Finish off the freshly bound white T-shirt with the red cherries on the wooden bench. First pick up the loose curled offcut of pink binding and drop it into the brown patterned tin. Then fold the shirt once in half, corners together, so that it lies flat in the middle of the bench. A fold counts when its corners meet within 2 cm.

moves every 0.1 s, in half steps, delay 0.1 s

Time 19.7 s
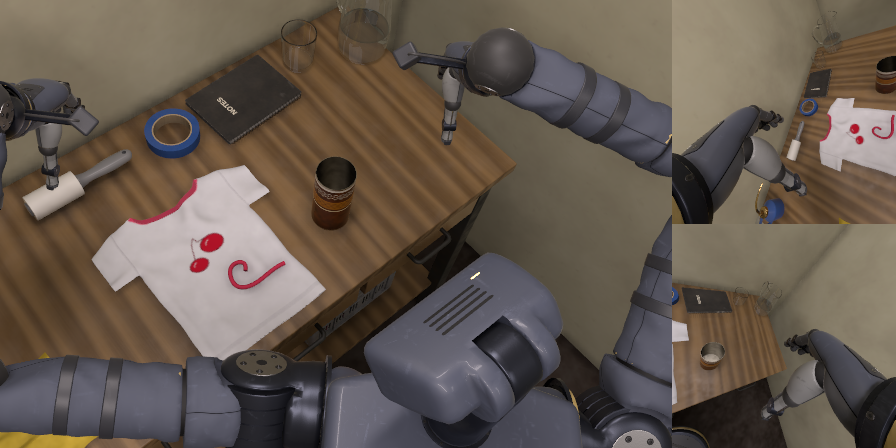C558 R557686417500600500507500600096t515488623i521606624m504606625r487607622l472604602e630661370 L427691393500600500494500400096t515512623i521394624m504394625r487393622l472396602e415696311

hold
Lm500502500
Li498500500m500519499r500511501l500502501
Li496500500m500544485r500542494l502524507
Li495500500m501554462r502563467l506554496
Lm502539457r503549448l507560468
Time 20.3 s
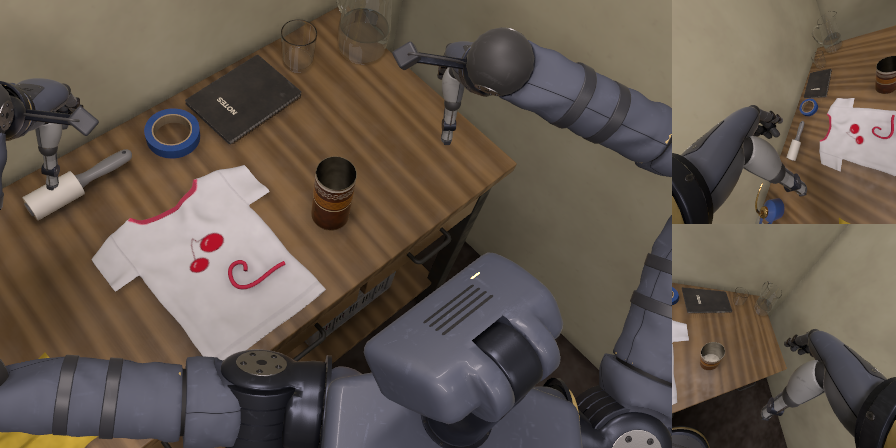C558 R557686417500600500507500600096t515488623i521606624m504606625r487607622l472604602e630661371 L427691393500600500494500400085t515512623i518395624m504430616r487425619l473413608e415696311

Li498500500m502516471l505536455
Lm501503489l501509466
Lm500501494l500499485
Lt500499500i500501500m500500495r500499495l500499494
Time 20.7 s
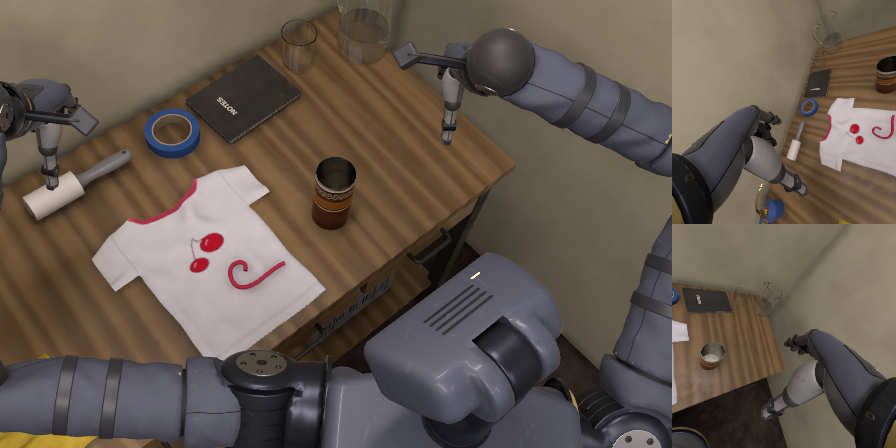C558 R557686417500600500507500600096t515488623i521606624m504606625r487607622l472604602e630661371 L427691393500600500494500400072t515512623i515395624m506456579r490461571l479462563e415696311

L509514501500502500500t500491501i500509501
L522534500500506500500t500486501i500512501
L537556503500512500500t500485501i500515501
L548574503500516500500t500487500i500514500
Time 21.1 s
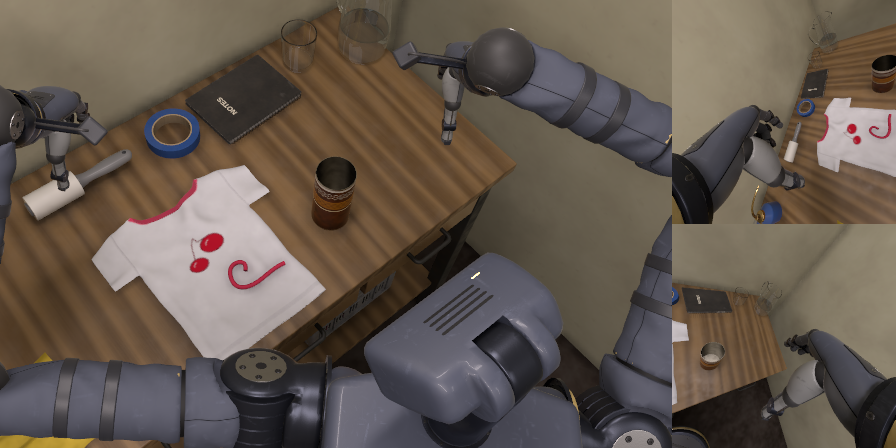C558 R557686417500600500507500600096t515488623i521606624m504606625r487607622l472604602e630661371 L430696393500600500490500400055t515501624i515406625m506456574r490460566l479461559e415698311

L554586501500522500500t500487500i500513500
L558590499500526500500t500487500i500512500
L558592501500528500500t500488500i500512500
L557592504499530498500t500490500i500512500
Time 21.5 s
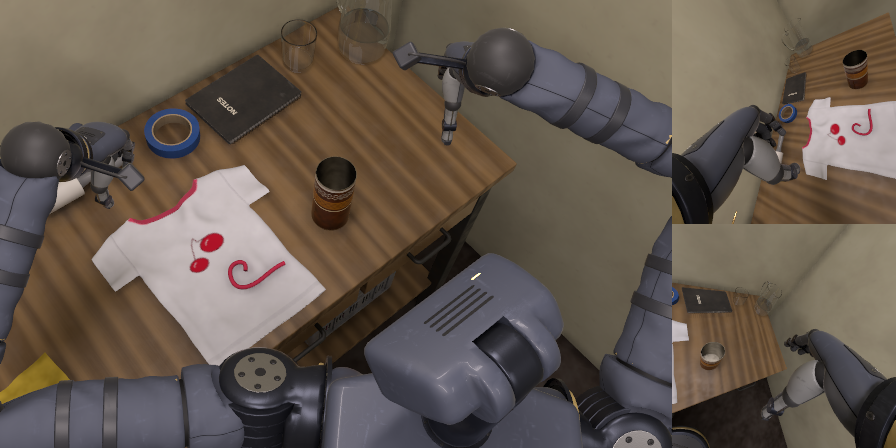C558 R557686417500600500507500600096t515488623i521606624m504606625r487607622l472604602e630661371 L442715394499600500473500404030t515484624i515423625m506456574r490460566l479461559e416698301

L557592504499530498500t500491500i500510500
L558590501502532499500t500492500i500504500
L558590501502532499500t500497500i500503500
L559590503500530500500
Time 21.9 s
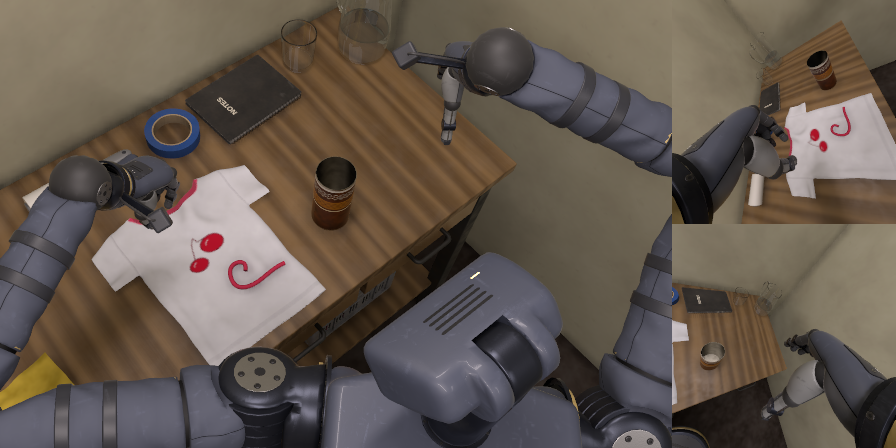C558 R557686417500600500507500600096t515488623i521606624m504606625r487607622l472604602e630661371 L455735394500600500452500413014t515474625i516433625m506456574r490460566l479461559e416699300

L557592504500530500500t500494498i500509498m500500499r500500499l500500499
L557592504500528500500t500499500i500501500m500500501r499500500l501500500
L556590502500526500500t500494499i500505499m500500499r500500499
L554592501502522499500t500501501i500496501m500500501r500500501l500500501
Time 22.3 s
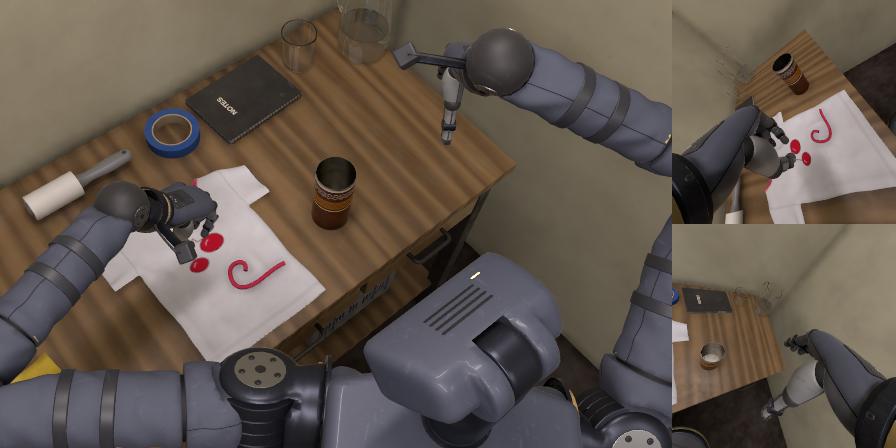C558 R557686417500600500507500600096t515488623i521606624m504606625r487607622l472604602e630661371 L467755395500600499434499425009t515471624i516438625m506456574r490460566l479461559e415701307

L546592502502516499500
L537590501500512500500
L526584501500506500500
L515574501t500501500i499499500
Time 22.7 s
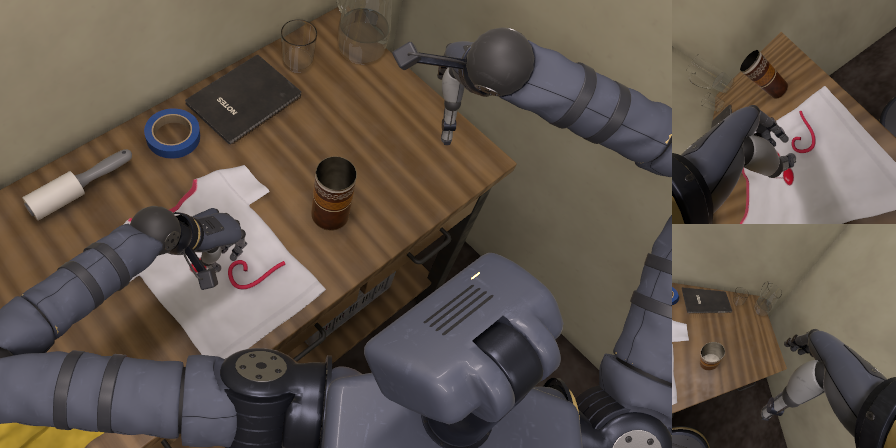C558 R557686417500600500507500600096t515488623i521606624m504606625r487607622l472604602e630661371 L477775395500600499425499433010t515471625i516435625m506456575r490460567l478461560e414706317

L506556500
L502540499
L502526499
L500512500
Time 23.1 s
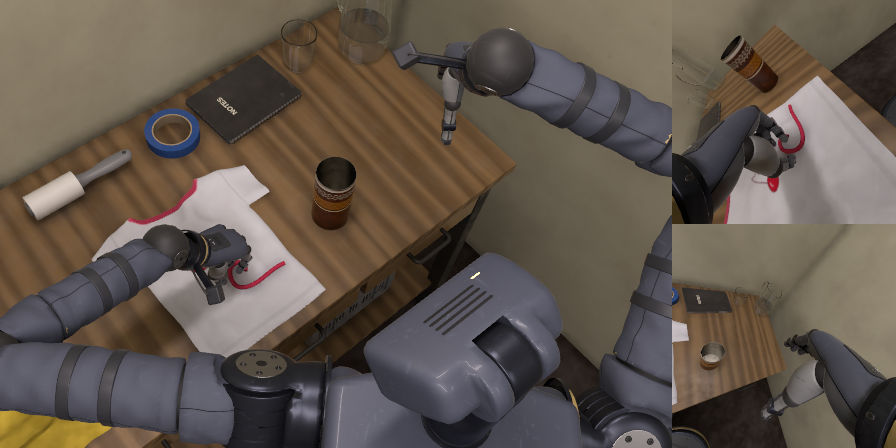C558 R557686417500600500507500600096t515488623i521606624m504606625r487607622l472604602e630661371 L478787395500600500425500434011t515472624i515435625m506456575r490460567l478461560e414710322

L500504500
hold
L500500500
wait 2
L502502499
L502504499
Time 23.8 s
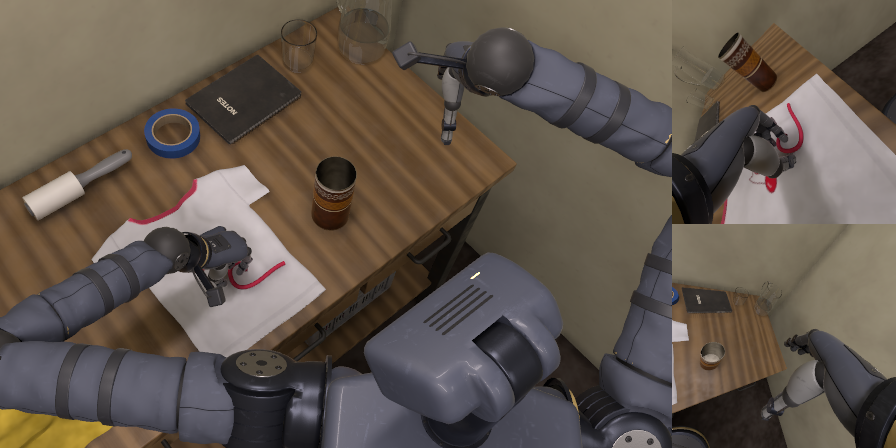C558 R557686417500600500507500600096t515488623i521606624m504606625r487607622l472604602e630661371 L478788395500600500425500433011t515472624i515435625m506456575r490460567l478461560e414711322

L504506500
L504506500
L502508499
L502508499
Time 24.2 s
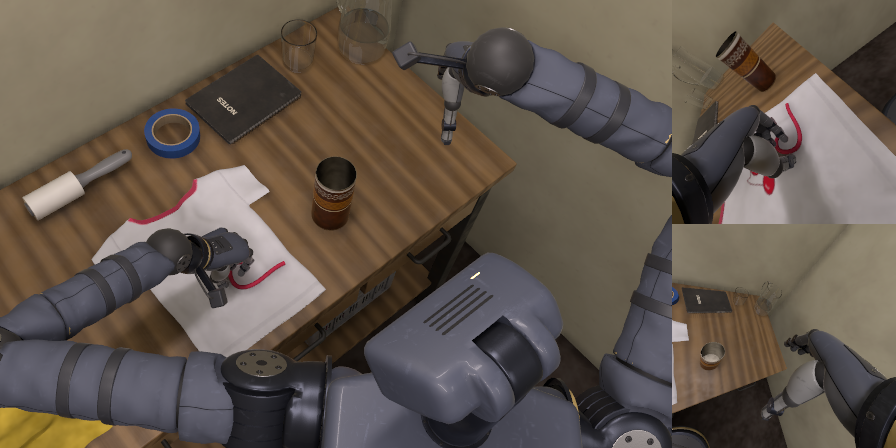C558 R557686417500600500507500600096t515488623i521606624m504606625r487607622l472604602e630661371 L479789395500600500425500433011t515472624i515435625m506456575r490460567l478461560e414711323

L500508500
L500508500
L500510500
L500510500
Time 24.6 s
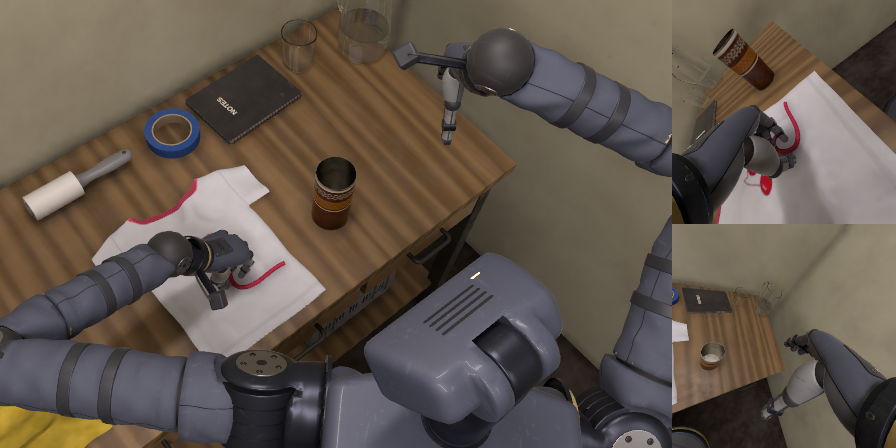C558 R557686417500600500507500600096t515488623i521606624m504606625r487607622l472604602e630661371 L479791395500600500425500433011t515472624i515435625m506456575r490460567l478461560e414712324

L500508500
L502508499
L502508499
L500508500
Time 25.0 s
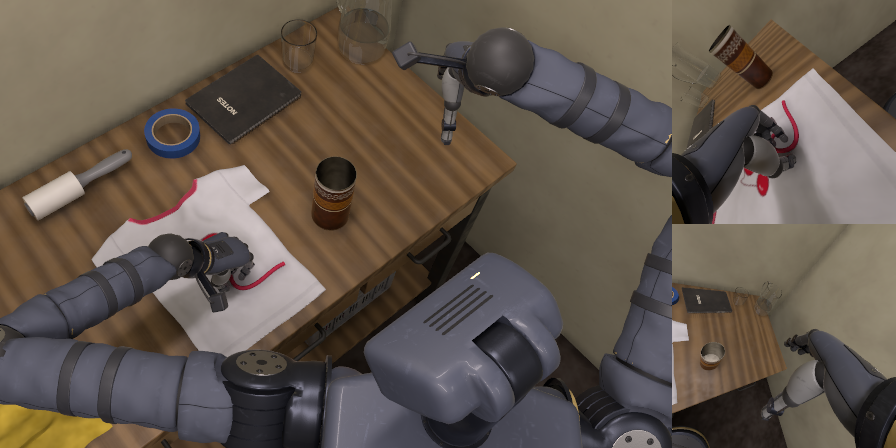C558 R557686417500600500507500600096t515488623i521606624m504606625r487607622l472604602e630661371 L479793395500600500425500433011t515472624i515435625m506456575r490460567l478461560e414713324

L500510500
L500500500
hold
hold
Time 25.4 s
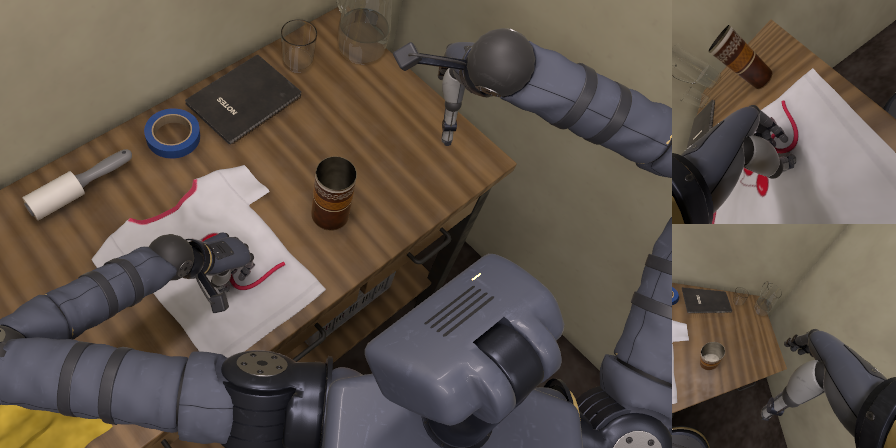C558 R557686417500600500507500600096t515488623i521606624m504606625r487607622l472604602e630661371 L479793395500600500425500433011t515472624i515435625m506456575r490460567l478461560e414713324

hold
hold
hold
Lt500495500i501503500
Li501504500
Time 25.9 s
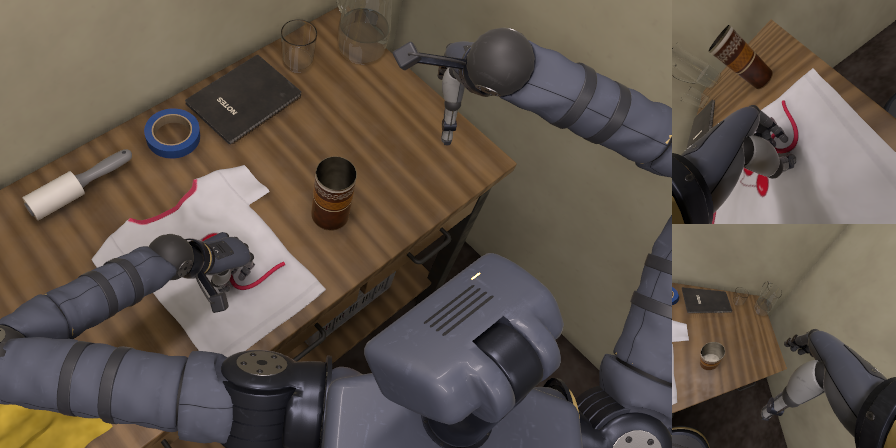C558 R557686417500600500507500600096t515488623i521606624m504606625r487607622l472604602e630661371 L479793395500600500425500433011t515472624i515435625m506456575r490460567l478461560e414713324

Lt500494500i500505500
Lt500495500i500505500
Lt500495500i500505500
Lt500495500i501506500
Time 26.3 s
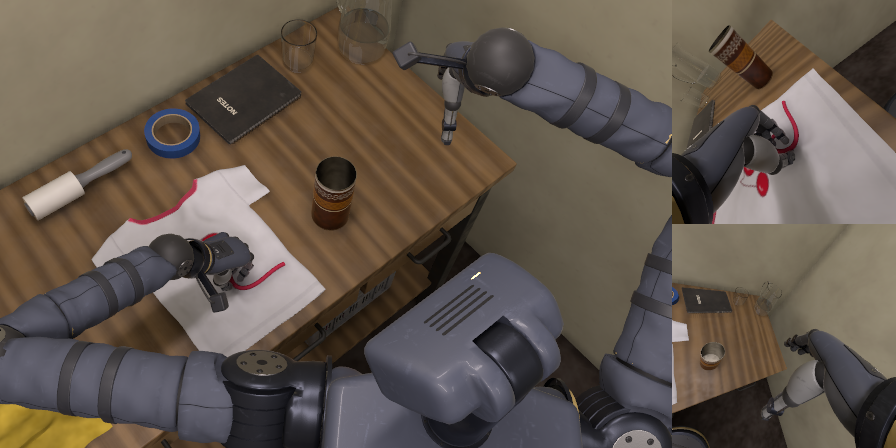C558 R557686417500600500507500600096t515488623i521606624m504606625r487607622l472604602e630661371 L479793395500600500425500433003t515466625i515439626m506456575r490460567l478461560e414713324

Lt500494500i501506500
Lt500494499i501507499
Lt500492499i501508498
Li501505499
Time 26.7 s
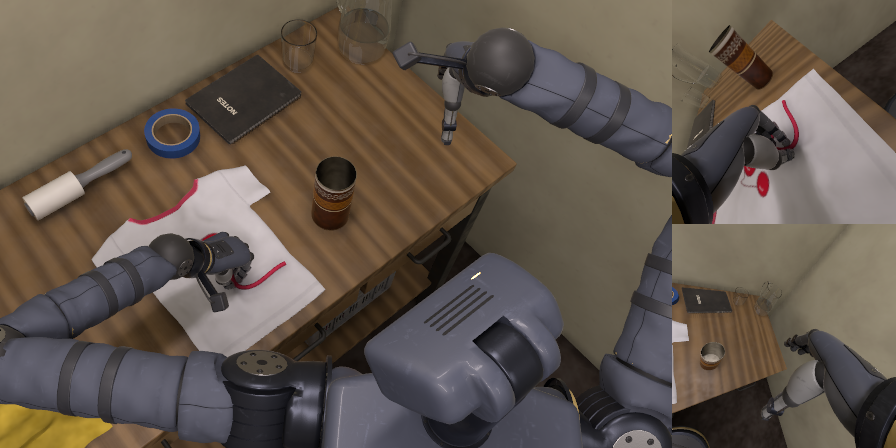C558 R557686417500600500507500600096t515488623i521606624m504606625r487607622l472604602e630661371 L479793395500600500425500433000t515463626i516443627m506456575r490460567l478461560e414713324

Lt500491497i501509497m500500499r500500499l500500499
Lt501487495i502514495m500500497r500500497l501500497
L499500498t501484494i503517494
L499484498m500500497r500500497l501499497
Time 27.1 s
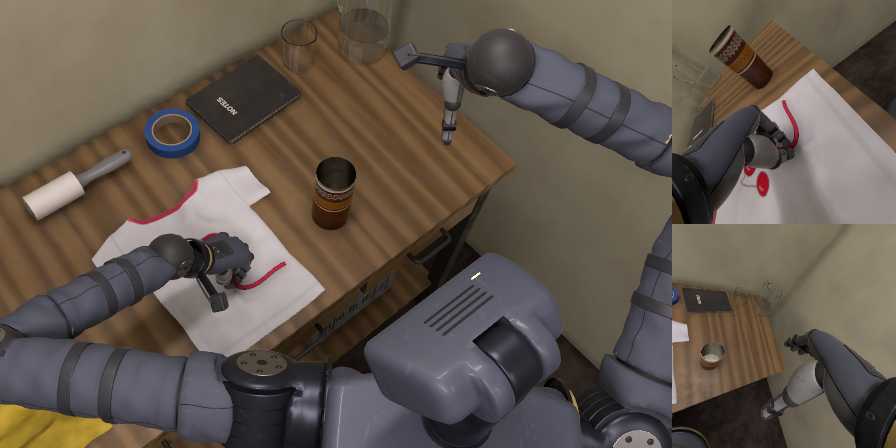C558 R557686417500600500507500600096t515488623i521606624m504606625r487607622l472604602e630661371 L479793395500600500425500433000t515462625i516443626m506456573r490460565l479461558e414713324

L500464500m500500497r500500497
L500444500m500500497r500500497l500500498
L500434500m500500497r500500497l500500498
L500436500499502498500m500500497r500500497l500500498
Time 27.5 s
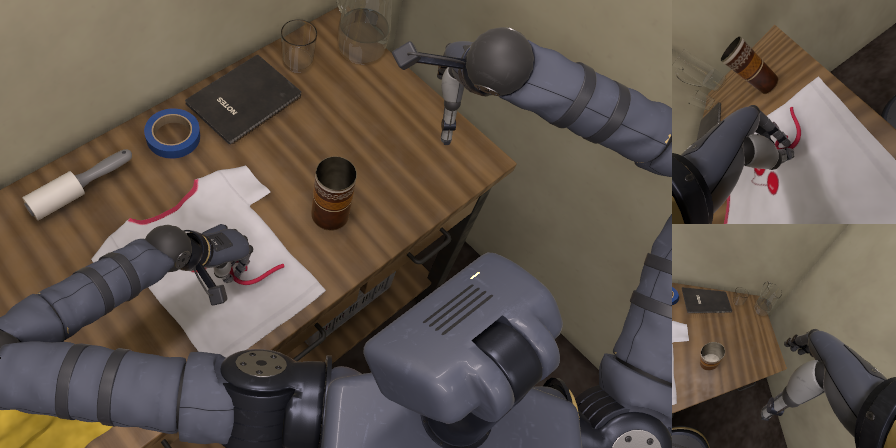C558 R557686417500600500507500600096t515488623i521606624m504606625r487607622l472604602e630661371 L479784395500600500425500433000t515462625i516443627m506456569r490460561l479460555e414710322

L500450500m500500497l500499498
L500470500500500500500m500500497r500499497l500499498
L500486500m500500497l500499498
hold
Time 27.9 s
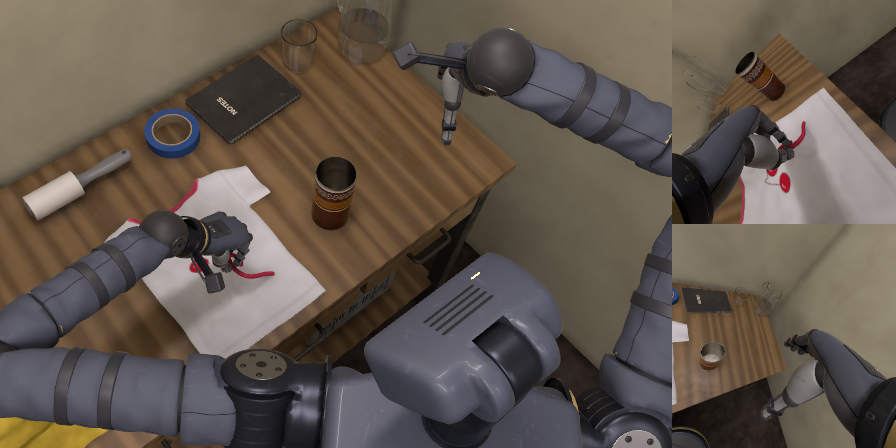C558 R557686417500600500507500600096t515488623i521606624m504606625r487607622l472604602e630661371 L479775395500600500425500434000t515462625i516444627m506456565r490460558l478459552e414707319

Lm500499498r500499499l500499499
hold
Lr499498499
L503496501
L507474508
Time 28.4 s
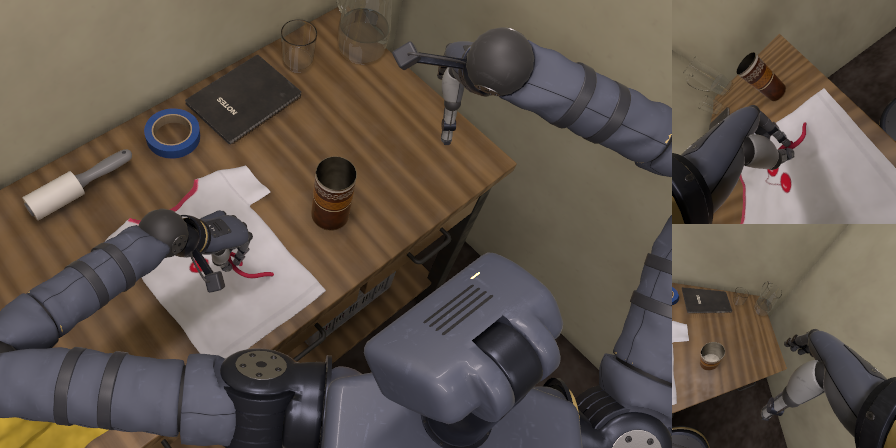C558 R557686417500600500507500600096t515488623i521606624m504606625r487607622l472604602e630661371 L479775395500600500425500434000t515462625i516444627m506455563r490458556l478458551e414707319

L514448514
L521424522
L527410526
L529404530
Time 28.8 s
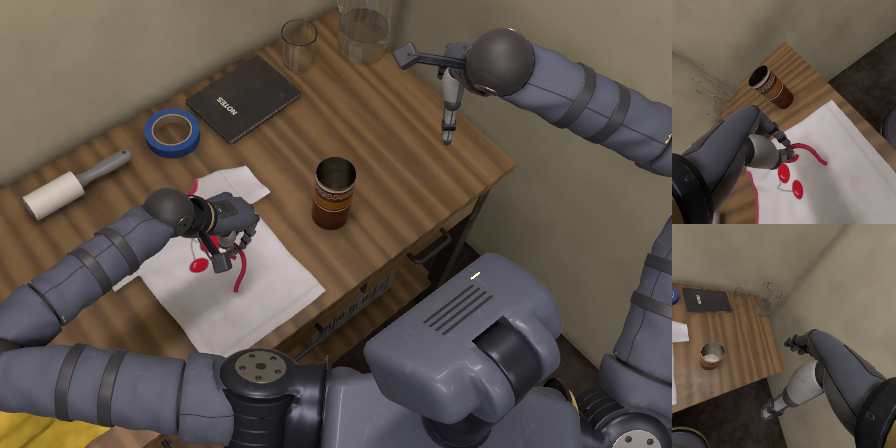C558 R557686417500600500507500600096t515488623i521606624m504606625r487607622l472604602e630661371 L482762399500600500425500434000t515462625i516444627m506455563r490457556l478458551e414709321

L531406531
L537410535
L542418544e523522594
L553430555
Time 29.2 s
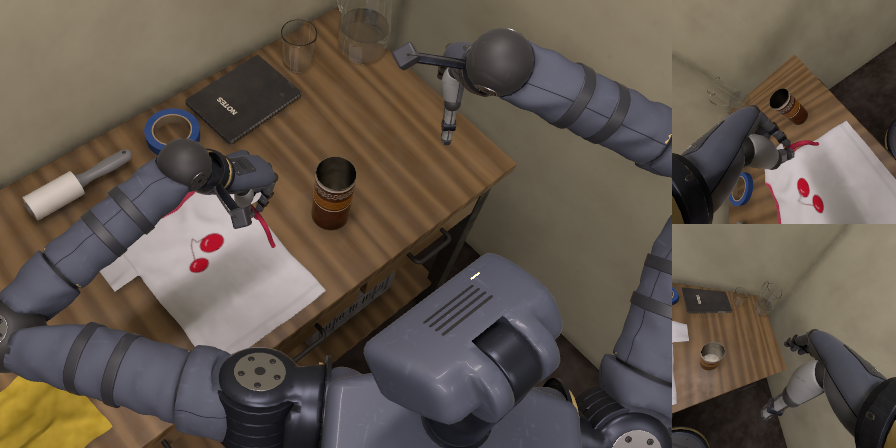C558 R557686417500600500507500600096t515488623i521606624m504606625r487607622l472604602e630661371 L490742406500600500425500434000t515462625i516444626m506455563r490457556l478458551e416714335

L560442563
L567460569
L570474570
L569486568
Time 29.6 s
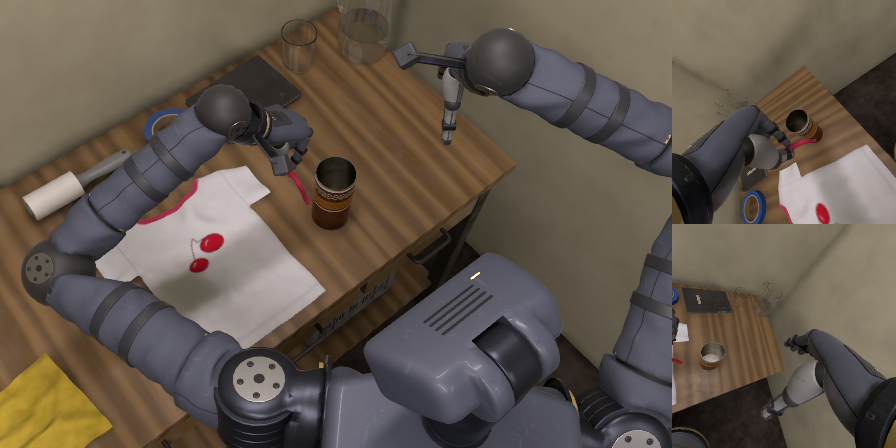C558 R557686417500600500507500600096t515488623i521606624m504606625r487607622l472604602e630661370 L503731420500600499425500434000t515462625i516444626m506455563r490457556l478458551e426717359

L563496564
L556500556
L546500547
L535500536
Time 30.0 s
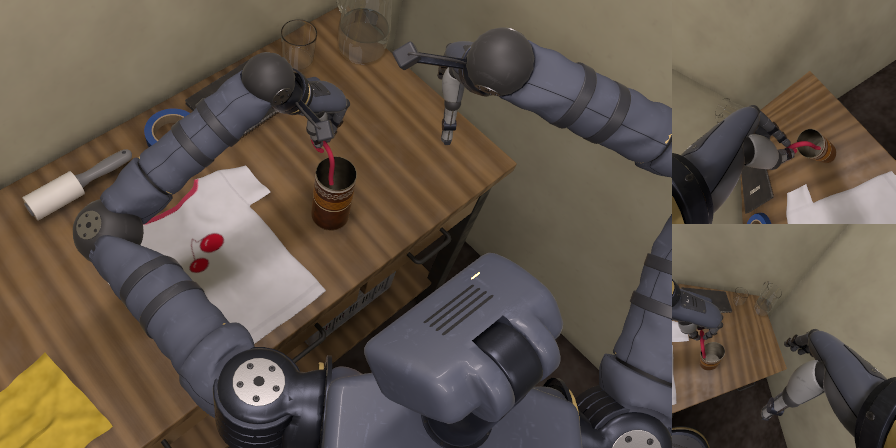C558 R557686417500600500507500600096t515488623i521606624m504606625r487607622l472604602e630661370 L517729433500600499425500434000t515462625i516444626m506455563r490457556l478458551e440717375

L525502525
L514500514
hold
hold
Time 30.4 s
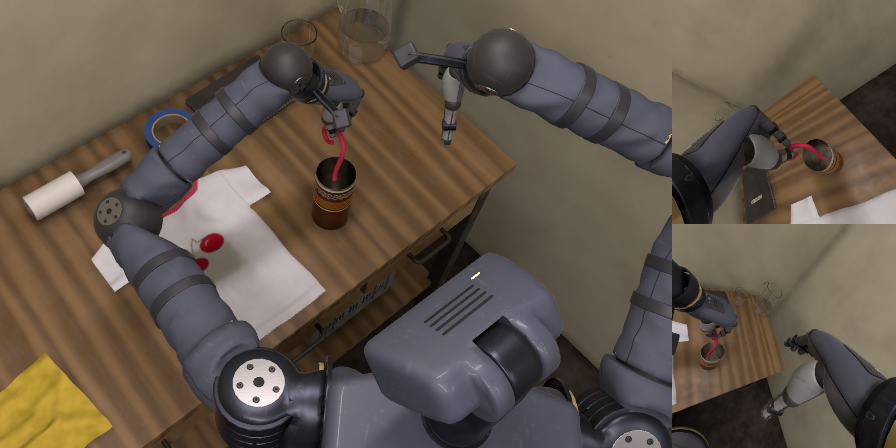C558 R557686417500600500507500600096t515488623i521606624m504606625r487607622l472604602e630661370 L521729438500600500425500434000t515462625i516444626m506455563r490457556l478458551e446717380

L500500500
hold
hold
hold
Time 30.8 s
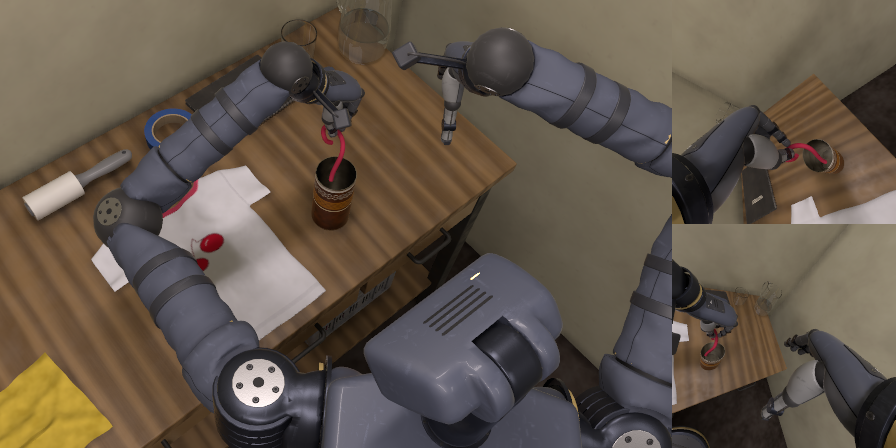C558 R557686417500600500507500600096t515488623i521606624m504606625r487607622l472604602e630661370 L521729438500600500425500434000t515462625i516444626m506455563r490457556l478458551e446717380

hold
hold
hold
hold
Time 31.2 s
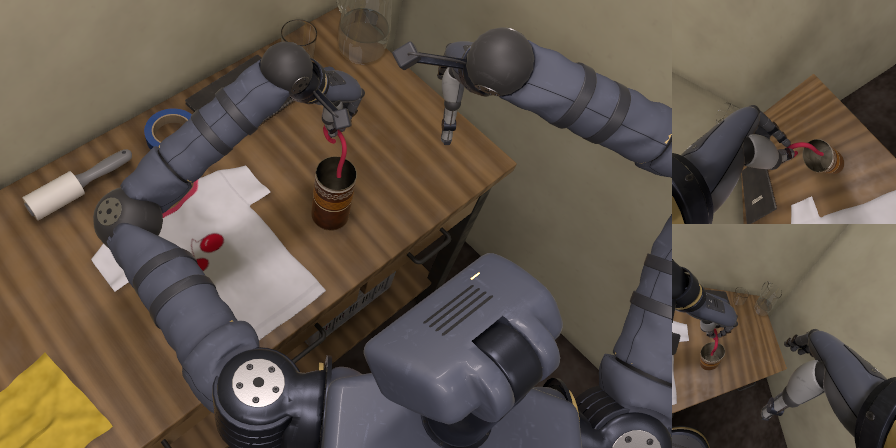C558 R557686417500600500507500600096t515488623i521606624m504606625r487607622l472604602e630661370 L521729438500600500425500434000t515462625i516444626m506455563r490457556l478458551e446717380

hold
hold
hold
hold
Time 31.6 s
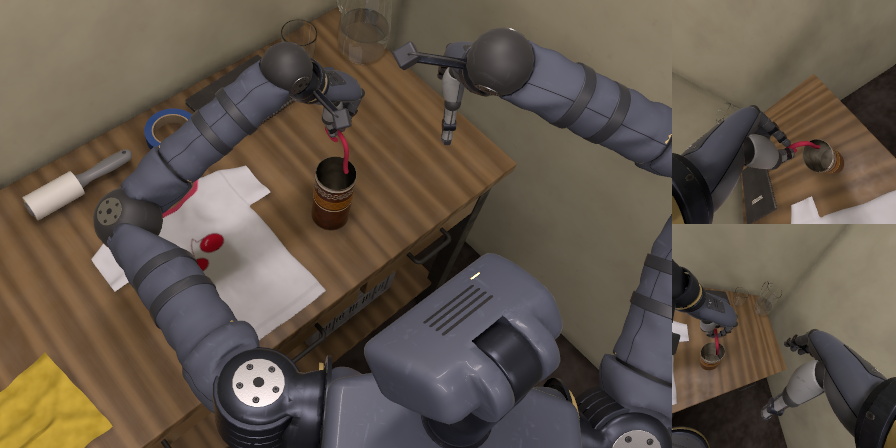C558 R557686417500600500507500600096t515488623i521606624m504606625r487607622l472604602e630661370 L521729438500600500425500434000t515462625i516444626m506455563r490457556l478458551e446717380

hold
hold
hold
hold
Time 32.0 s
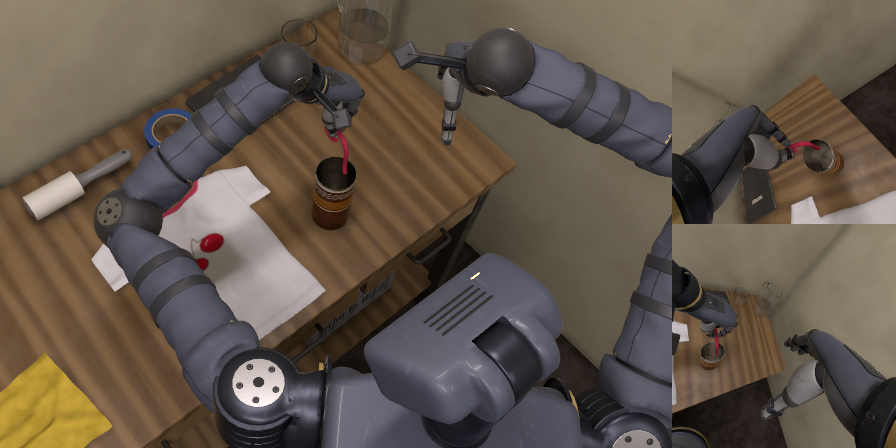C558 R557686417500600500507500600096t515488623i521606624m504606625r487607622l472604602e630661370 L521729438500600500425500434000t515462625i516444626m506455563r490457556l478458551e446717380

hold
hold
L502520499
L503542497
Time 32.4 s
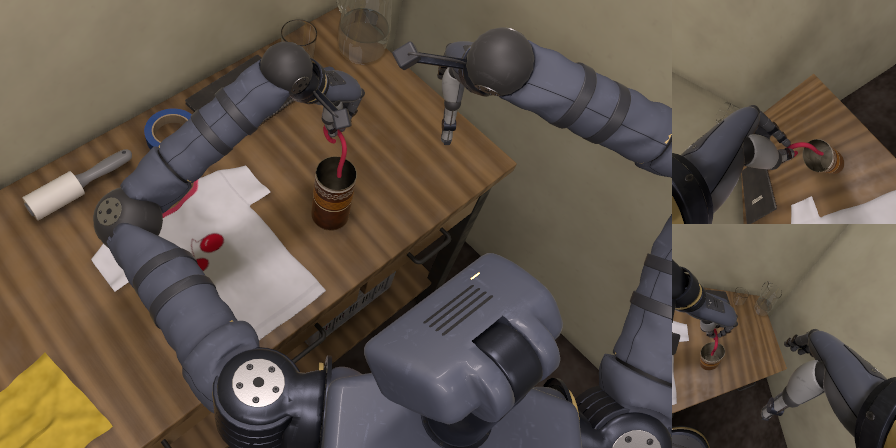C558 R557686417500600500507500600096t515488623i521606624m504606625r487607622l472604602e630661370 L521730438500600500425500434000t515462625i516444626m506455563r490457556l478458551e446717380

L506556493e489518489
L510560492
L511562489
L509562490
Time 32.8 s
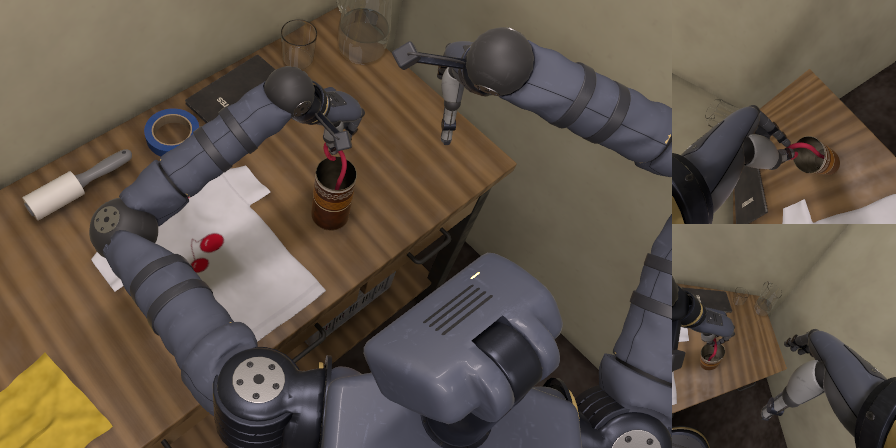C558 R557686417500600500507500600096t515488623i521606624m504606625r487607622l472604602e630661370 L523742437500600500425500434000t515462625i516444626m506455563r490457556l478458551e444721378

L504558494
L503552497
L501540497
L500528500
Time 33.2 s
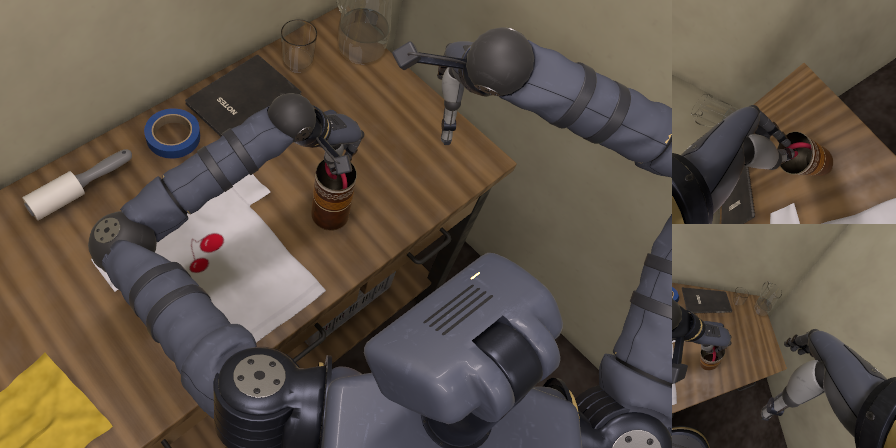C558 R557686417500600500507500600096t515488623i521606624m504606625r487607622l472604602e630661370 L524754436500600500425500434000t515462625i516444626m506455563r490457556l478458551e443727376

L500516500
L500508500
hold
hold
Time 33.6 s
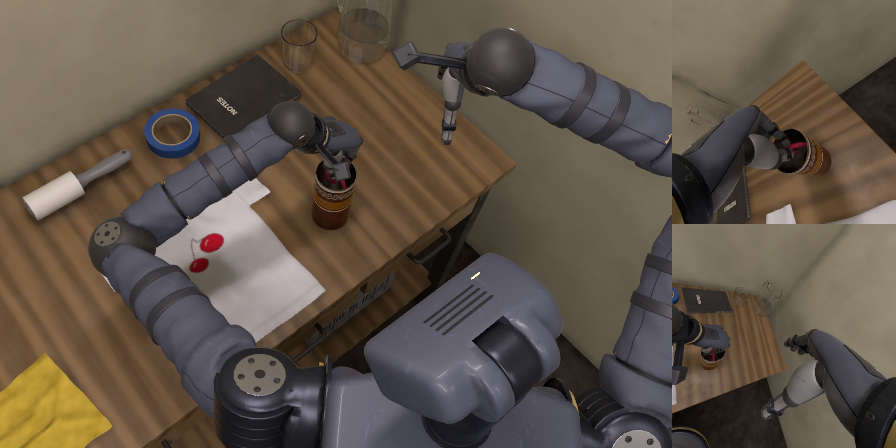C558 R557686417500600500507500600096t515488623i521606624m504606625r487607622l472604602e630661370 L524757436500600500425500434000t515462625i516444626m506455563r490457556l478458551e443729375

hold
hold
hold
hold
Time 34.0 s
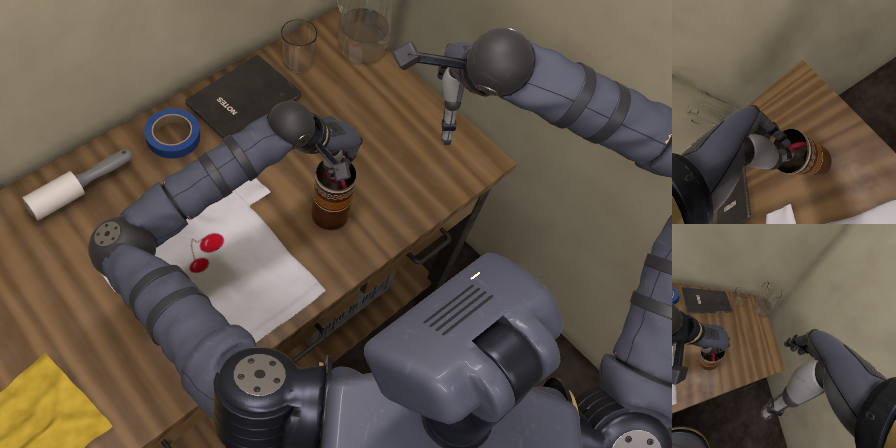C558 R557686417500600500507500600096t515488623i521606624m504606625r487607622l472604602e630661370 L524757436500600500425500434000t515462625i516444626m506455563r490457556l478458551e443729375

hold
L500498500t501485495i502515495
L500496500t500494497i501506497m500500502r500501502l500501501
Lt500505499i500495499m500501507r500502506l500501504
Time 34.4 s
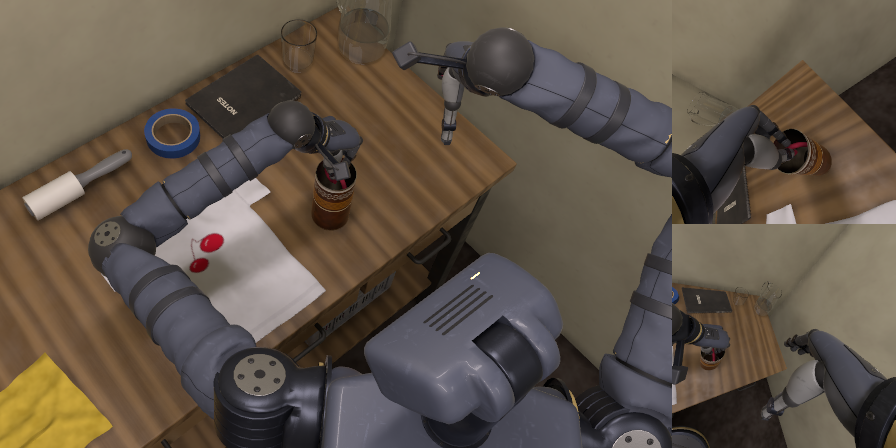C558 R557686417500600500507500600096t515488623i521606624m504606625r487607622l472604602e630661370 L524757436500600500425500434000t515463625i516444627m506455563r490457556l478458551e443729375

L500494500t500511499i499489499r500502509l501502508
L499480498t500512499i499489499l501502506
L497462499t500507500i499493500m500500502r500500504
L491446504m500500502l500500501
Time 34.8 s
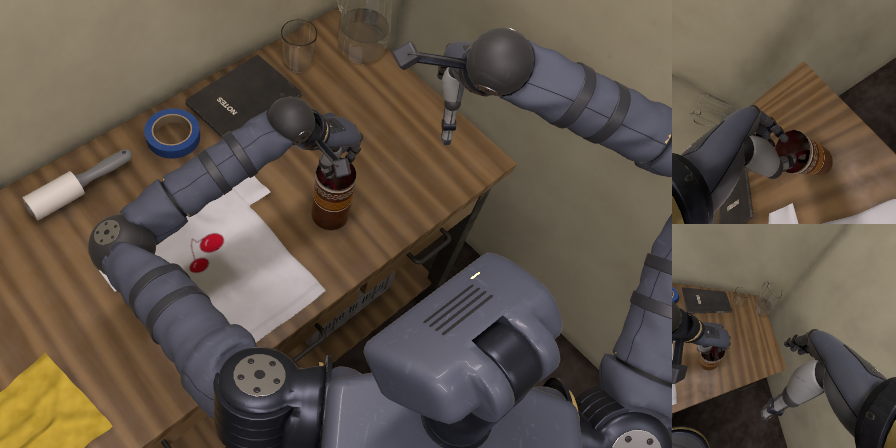C558 R557686417500600500507500600096t515488623i521606624m504606625r487607622l472604602e630661370 L524754436500600500425500434013t515473624i515433625m507456570r490460565l479461558e443728376

L484436508m500500502l500500501
L476438509i500501500m500500502
L470448511i500501500m500500502
L468458512m500500502
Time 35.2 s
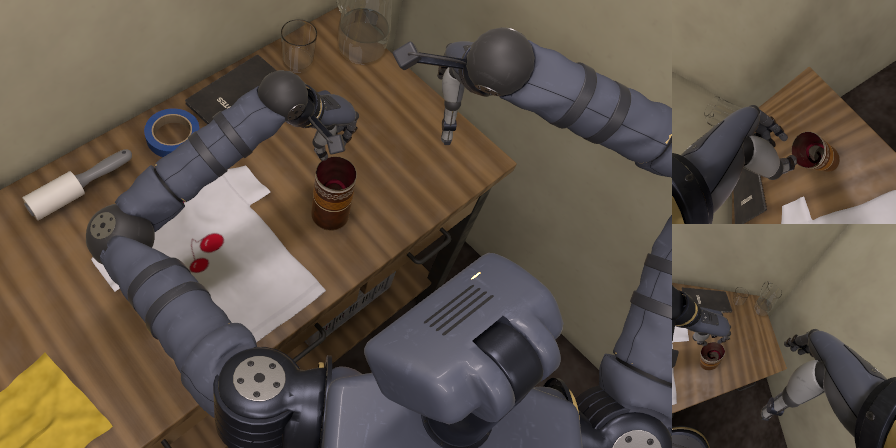C558 R557686417500600500507500600096t515488623i521606624m504606625r487607622l472604602e630661370 L520741438500600500425500434015t515474624i515432625m507456572r490460566l478461559e443723377

L474470510
L483482506
L493492505
hold
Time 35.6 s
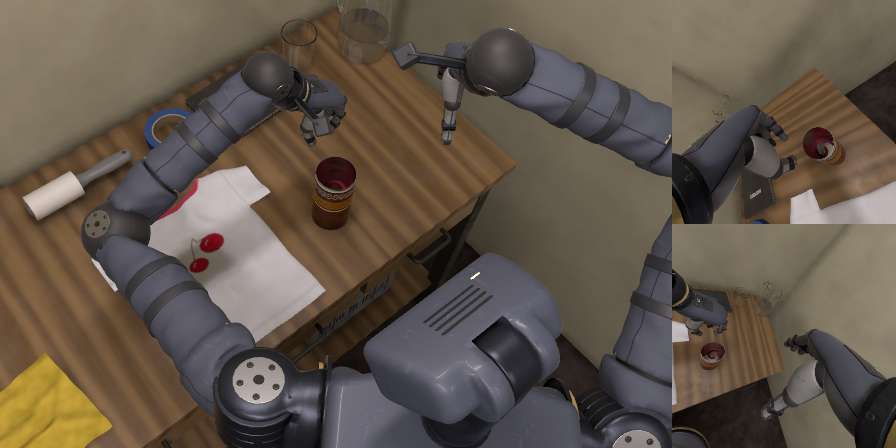C558 R557686417500600500507500600096t515488623i521606624m504606625r487607622l472604602e630661370 L515735439500600500425500434015t515474624i515433625m507456574r490460566l478461559e442720376

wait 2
Lt500501500i500498500m499500501
Lt500509502i500489502m499499512r500500503l501501501
Lt500522502i501476502m498491532r500499525l502503513
Lt500531499i504469499m498462546r497473551l499491538
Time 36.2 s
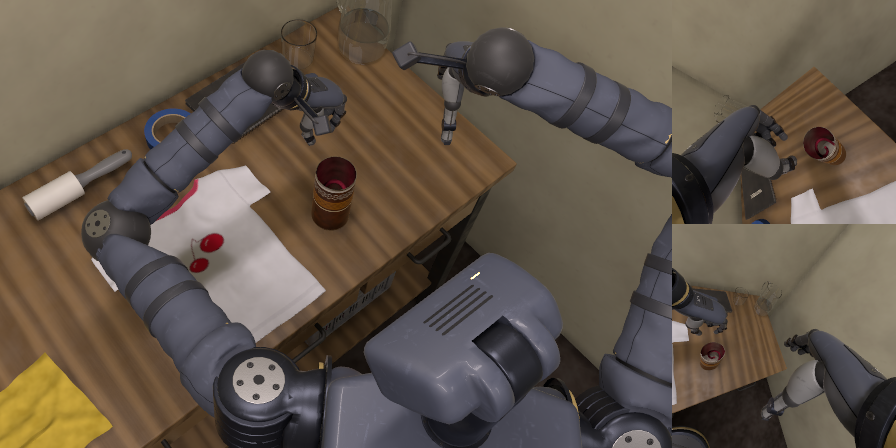C558 R557686417500600500507500600096t515488623i521606624m504606625r487607622l472604602e630661370 L515735440500600500425500434019t515477625i515428626m506457578r490460567l478461560e442720377

Lt500528497i503477497m497441536r496441549l493458546
Li505487497m500450516r497443526l491438527
Lm501476501r501468505l495448503
Lm501492499r501485498l500477495
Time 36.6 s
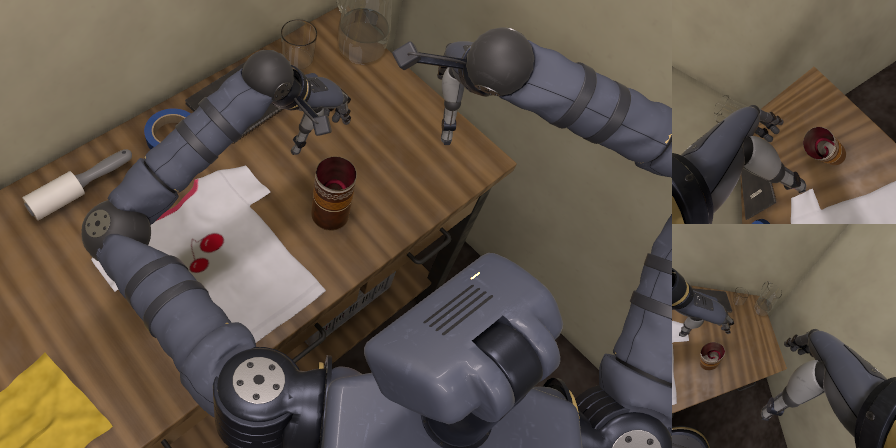C558 R557686417500600500507500600096t515488623i521606624m504606625r487607622l472604602e630661370 L515735440500600500425500434096t515510624i519397625m503402626r486409624l473423610e442720377

Lr501491498l501492496
Ll500496498
Lm500499500
R497504499t500504501i500496501m500496500r500496500l500497502 L497500499t500492501i500504501m500504500r500504500l500505502
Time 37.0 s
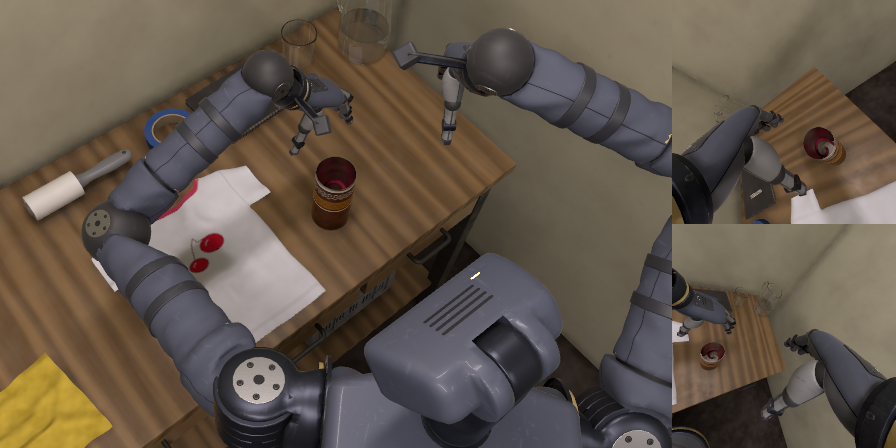C558 R557686417500600500507500600096t515488623i521606624m504606625r487607622l472604602e630661370 L515735440500600500425500434096t515512623i521395624m504394625r487394622l473399604e442720377

R489522494500494500500t500512501i500488501m500488500r500488500l500491505 L488510502t500484501i500512501m500512500r500513500l500509505
R479544489500484500500t500511501i500487501m500488500r500488500 L479520508t500485501i500513501m500512500r500512500l500507503
R468564484500476500500t500512500i500489500m500488500r500489500l501491504 L471530513t500488500i500511500m500512500r500512500l500506503
R461576483500468500500t500512500i500489500m500488500r500488500l501490503 L465536515t500487500i500510500m500512500r500512500l500512502e482508481
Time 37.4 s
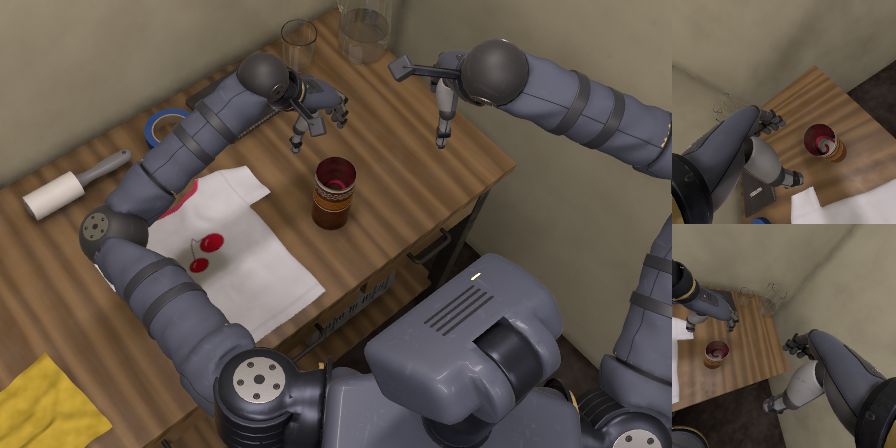C558 R554691416500600500501500600082t515498624i521594626m504596625r488596622l472597606e630663372 L512738440500600500425500434077t515498624i521407626m504405625r488405621l472405607e441721375

R461576481500464500500t500512500i500489500m500488500r500488500l500490502 L465536514t500486500i500510500m500512500r500512500l500517502
R463570482500464500500t500512500i500489500m500488500r500488500l500488501 L466532513t500488500i500510500m500512500r500512500l500513500
R466564483500464500500t500501500i500498500m500497500r500494500l500494500 L470530511t500492500i500511500m500512500r500512500l500504500
R468562484500462500500t501511499i500495499m500497499r500495500l500495500 L471528513t500498500i500505500m500505500r500505500l500504500
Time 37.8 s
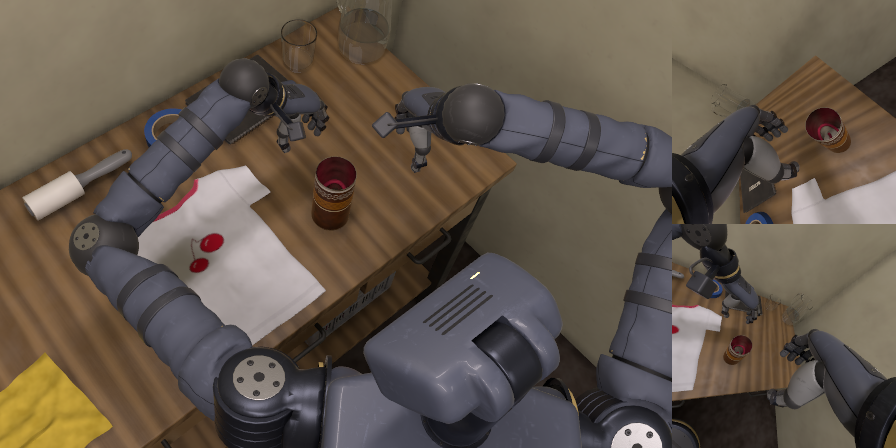C558 R546707412500600500476500597053t515513625i521580626m504581625r488581622l472583609e631672377 L505745443500600500425500434048t515482624i521419626m504420625r488420622l472422609e438723372

R470562484498462501500t500501500i500496500m500496500r500497500l500498500 L472528511t500498500i500506500m500505500r500504500
R471560485499464503500t500503500r500497500l500497500 L474528510m500501500r500502500
R471558485501464502500t500505500i500497500m500499500 L474528510t500494499i500505499m500503500
R471556485500464500500t501523495i500489498m500496499 L474526510t500498500i500502500m500501500
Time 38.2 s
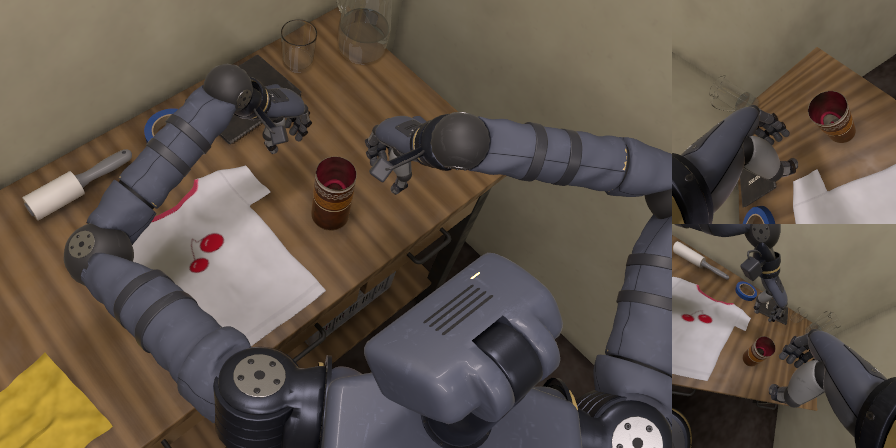C558 R539720408500600500449500586044t515517624i521575626m504576625r488576622l472578609e632681381 L499751446500600500425500434036t515479625i521428626m504427625r488427622l472426609e436725370

R470556484500462500500t500504500i500497500m500498500 L474524510t500501500i500499500
R471558485501462502500t499493501i500503501 L474526510i500499500
R471558485501464502500t499488502i500506501m500501501 L473526513t500501500
R470560484498464501500 L473528513500498500500
